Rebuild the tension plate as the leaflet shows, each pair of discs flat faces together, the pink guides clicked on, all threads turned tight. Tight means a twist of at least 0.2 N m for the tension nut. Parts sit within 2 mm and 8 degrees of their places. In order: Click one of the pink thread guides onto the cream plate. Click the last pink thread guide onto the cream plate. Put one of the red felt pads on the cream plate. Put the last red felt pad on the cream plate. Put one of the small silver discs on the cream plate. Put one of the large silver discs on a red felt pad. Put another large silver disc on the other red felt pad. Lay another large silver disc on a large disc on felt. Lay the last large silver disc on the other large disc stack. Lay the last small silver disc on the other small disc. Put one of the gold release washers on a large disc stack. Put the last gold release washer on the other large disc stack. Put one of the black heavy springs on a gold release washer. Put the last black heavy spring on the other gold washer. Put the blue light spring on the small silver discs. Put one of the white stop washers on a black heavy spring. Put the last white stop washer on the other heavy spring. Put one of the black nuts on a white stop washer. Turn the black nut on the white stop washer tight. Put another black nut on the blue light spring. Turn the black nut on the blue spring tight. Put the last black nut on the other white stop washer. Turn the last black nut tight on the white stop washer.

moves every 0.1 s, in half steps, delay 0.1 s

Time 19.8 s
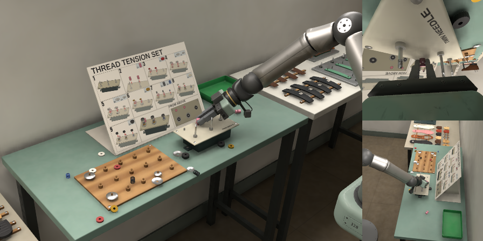C530 R520692581423563491512500401015e623595553

R503518500
R503512500
R503504500
R503498500
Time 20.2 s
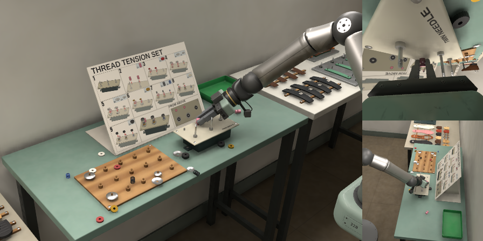C530 R520692581424564491511500401015e623594552

hold
R503496500
hold
hold
R503498500
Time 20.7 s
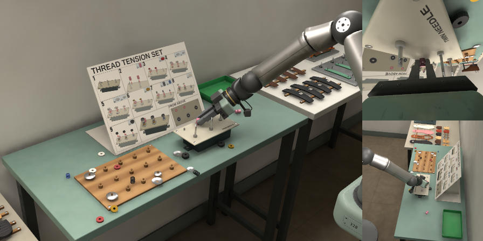C530 R520692581424565491511500401015e622594551

R503500500500500500510
R503500500500500500506
hold
hold
hold
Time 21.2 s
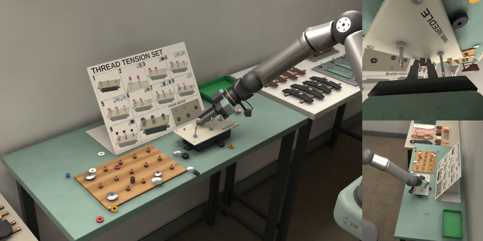C530 R520692581424565491511500401021e622594551

hold
R500480500
R502462503500498497500
R516458516502498489500
R530466533502498482500
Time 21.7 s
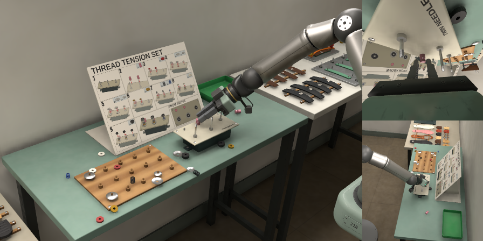C530 R521688581425565491512500401021e622591548

R545486549503496473500
R557508563506494467500
R562518567505494462500
R564518567505494462500
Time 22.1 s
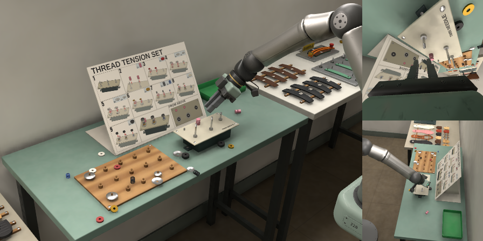C530 R530685592439579491515500401021e615586542

R563518568507494461500
R563516568508496463500
R562516567508496463500
R563518568508494463500
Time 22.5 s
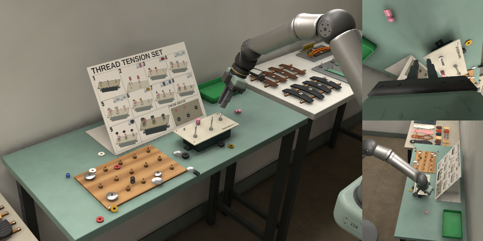C530 R546688608468594494519500402021e606593543

R562518567508494463500
R559518563509494464503
R545518549508496473500
R529520534505498482500
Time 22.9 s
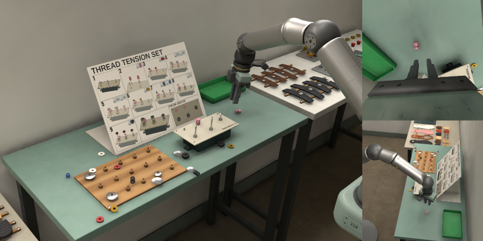C530 R559692623494600499524500403024e600603548

R516518516
R506514505
R500508500502500499500
hold
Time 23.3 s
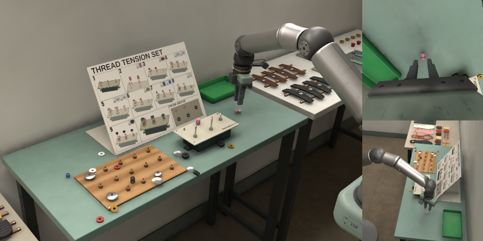C530 R562696626500600500524500403024e599606549

hold
hold
R500500500
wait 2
R500518500
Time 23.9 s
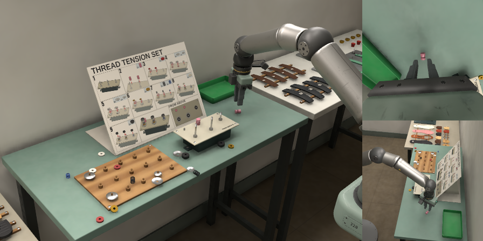C530 R562696626500600500524500403024e599606549

R499536498500502500500
R499546498500504500500
R499542498
R502532499
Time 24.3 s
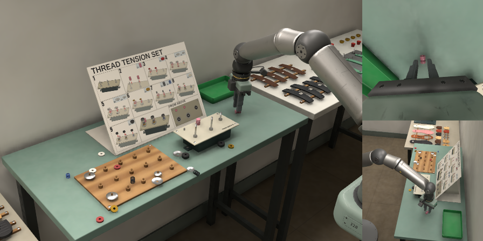C530 R562705625500600500523500403024e597609551

R500520500
hold
R500502500
R502500499500500500483
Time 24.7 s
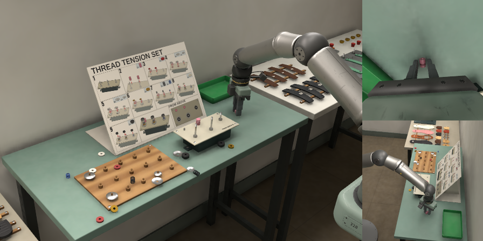C530 R562707625500600501523500403024e597610551

hold
hold
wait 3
R498488501500498500500
R498476501500492500500
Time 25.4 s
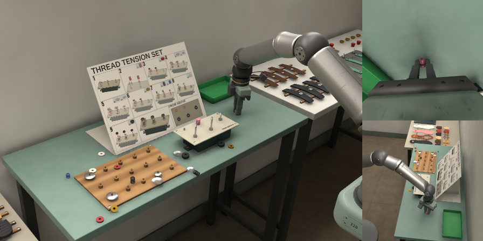C530 R562707625500600500523500403015e597610551

R499480498500478500500
R499492498500468500500
R497508500500470500500
R497516500498480501500
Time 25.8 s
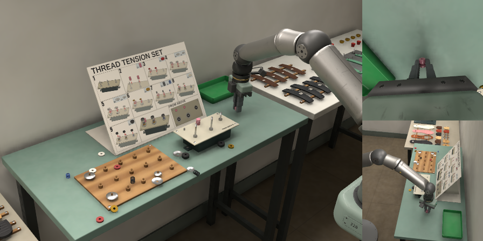C530 R562704625500600501540500408015e599609551

R499518498500490500500
R500512500
R499506498500500500500
R500502500500500500510
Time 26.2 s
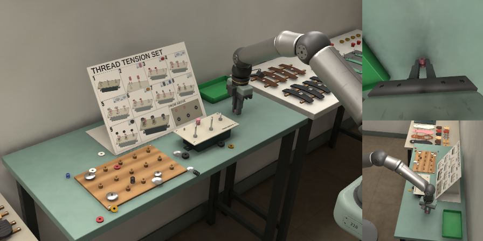C530 R561707625500600500546500411015e598610552

R500500500500500500508
hold
hold
hold
hold
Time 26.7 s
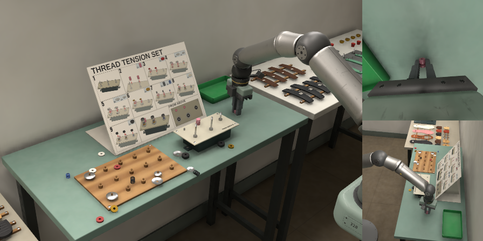C530 R561707625500600500546500411023e598610552

hold
hold
hold
hold
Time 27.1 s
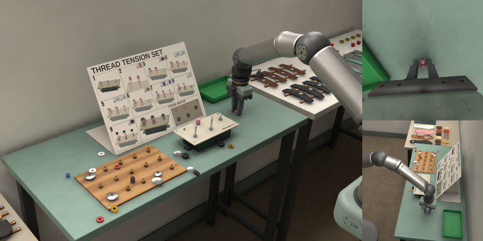C530 R561707625500600500546500411023e598610552

hold
hold
hold
R500488500500500497500
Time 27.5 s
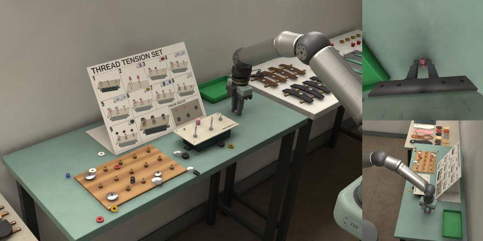C530 R561707625500600500546500411023e598610552

R500476500504500492500
R500470500511500478500
R503472500518500463500
R500472500524500454500
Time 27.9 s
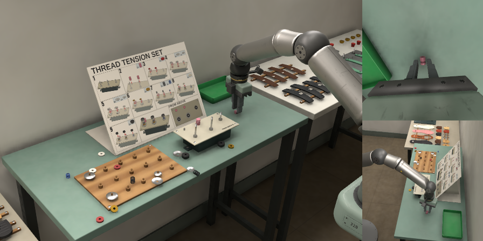C530 R562702625512599506546500411023e592609547

R501468502526500450500
R501468502526500450500
R501474502524500454500
R501486502517500466500
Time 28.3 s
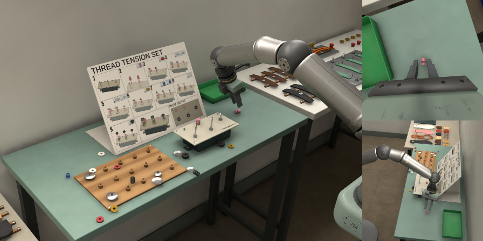C530 R562695625546586524546500411023e578616538

R501500502511500480500
R503508500505500489500
R500510500502500496500
hold
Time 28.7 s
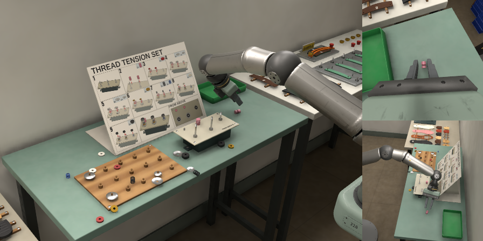C530 R562695626557576529546500411023e575621536

hold
hold
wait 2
R502518499
R502534499500502500500
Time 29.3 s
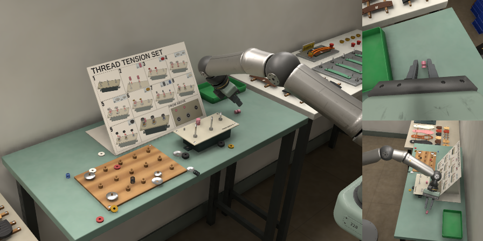C530 R562696626557576530546500411023e574621537

R502540499
R502536499
R502526499
R500516500
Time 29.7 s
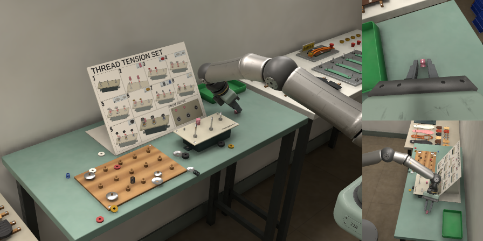C530 R562704625558576529545500411023e573625538

hold
hold
R500500500500500500484
hold
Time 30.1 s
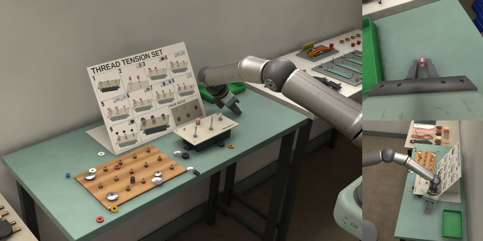C530 R562706625558576529545500411023e573626538

hold
hold
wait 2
R497482500
R495462496500500503500
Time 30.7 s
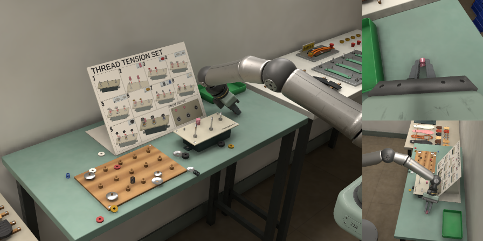C530 R562705625558576529545500411015e573625537

R485450486495496511500
R474450474489492520500
R460460457482488530500
R448474444476486539500
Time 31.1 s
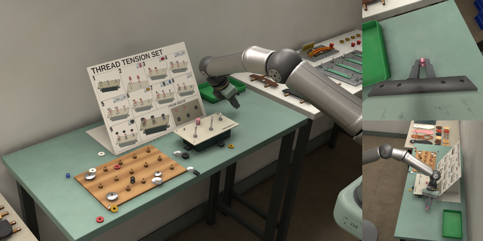C530 R558695621548584527549500413015e578611534

R440480439473484541500
R439480441471482542500
R439482441470482541500
R440482439467484540500
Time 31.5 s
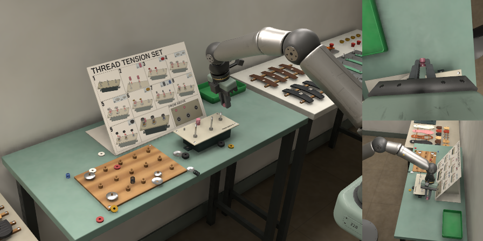C530 R545690608517598512560500420015e587599534

R440482439466484539500
R440482439466482539500
R439482438465482537500
R440482439462482536500
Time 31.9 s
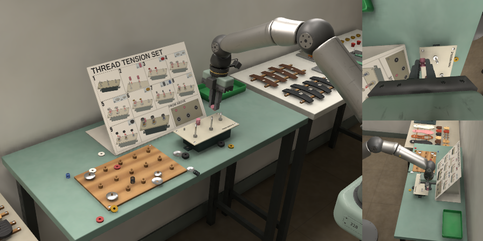C530 R532686594488599488570500428015e595596539

R439484441461482535500
R439484441460484533500
R440482439459484532500
R442484443460484530500
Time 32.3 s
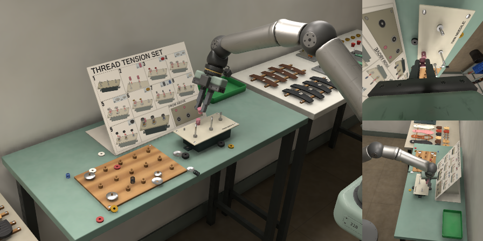C530 R520683582470587462578500437015e598601545

R452500453467486526500
R463516465474490518500
R477530477482494510500
R489540488491496504500
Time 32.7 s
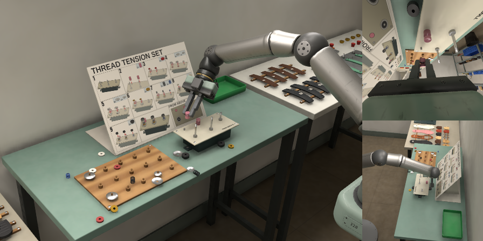C530 R509683571460567437584500446015e596614552

R498532497
R500518500
R501508502
hold
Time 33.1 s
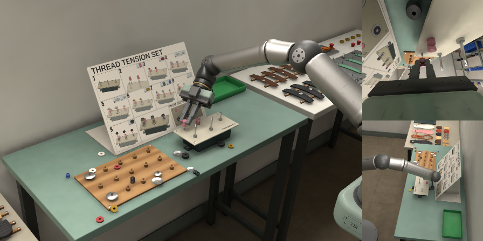C530 R508688570460564435585499447015e595617553

hold
hold
hold
R502506499
R502512499
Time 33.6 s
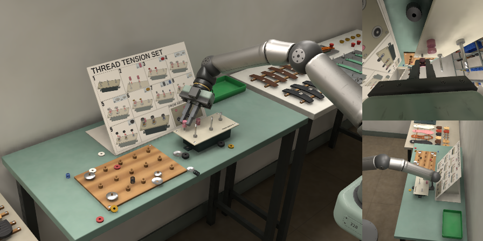C530 R508689570460565435585500447015e595618554

R502516499
R500514500
R500510500500500500500
hold
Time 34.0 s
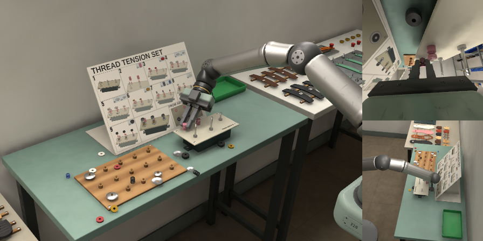C530 R508692570460564435585500447015e595619554

hold
R500506500
R502514499
R503520500
R502526499
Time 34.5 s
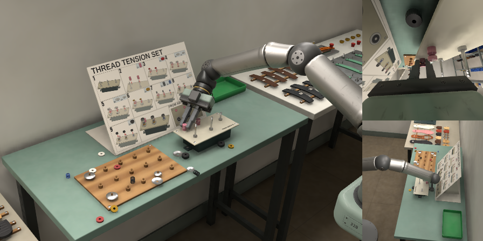C530 R508692570459564435585500447015e595620554

hold
hold
R503524500
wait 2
R503518500
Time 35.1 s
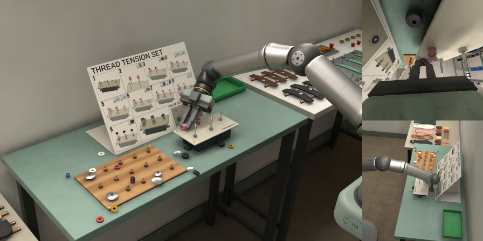C530 R508692570459563434585501447015e595620555

R503512500
R503504500
R503498500
R503496500
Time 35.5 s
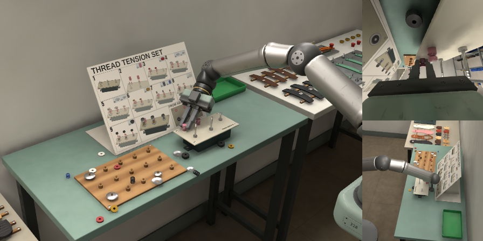C530 R508692570459564435585500447015e595619554

hold
hold
R503498500
R503498500500500500510
R503500500500500500506
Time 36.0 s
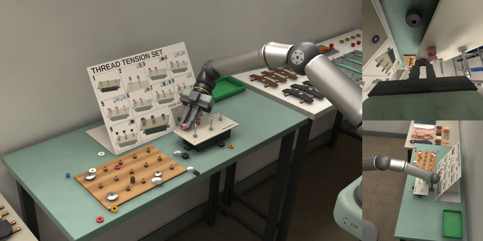C530 R508692570459564435585500447016e595619554

hold
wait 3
E507500
E529500
E561500
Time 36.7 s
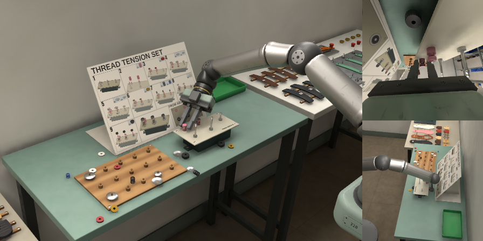C530 R508692570459564435585500447021e595619554

E595500
E621500
E636500
E637500
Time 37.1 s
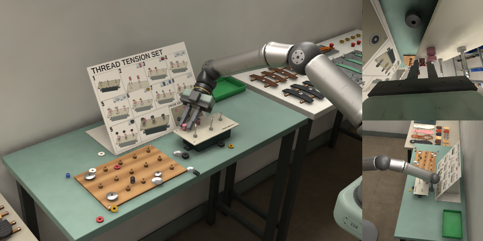C530 R508692570459564435585500447021e595619554

E624500
E599500
E564500
hold
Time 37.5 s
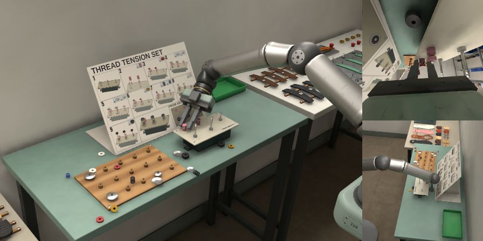C530 R508692570459564435585500447021e595619554

hold
hold
hold
hold
